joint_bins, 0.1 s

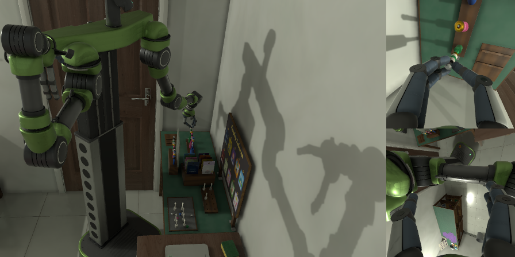R joints 58 78 109 4 108 -3, 188 -404 1703, -23 36 -90, 56 -71 -42, 126, tips 0 -75 146, 12 74 147, -12 74 147. L joints 93 22 54 -18 -94 -46, 43 708 886, 17 18 -97, -67 -70 -25, 2, tips 0 11 146, 12 -10 148, -12 -6 146. Torso joints 832. Base. Camera 1021 -940 2165, -42 71 -56, 83 55 9

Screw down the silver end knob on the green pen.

128 128 128 128 128 128 255 128 128 128 128 128 128 128 128 128 127 126 131 122 143 95 2 128 127 128 128 129 127 128 127 128 128 128 128 128
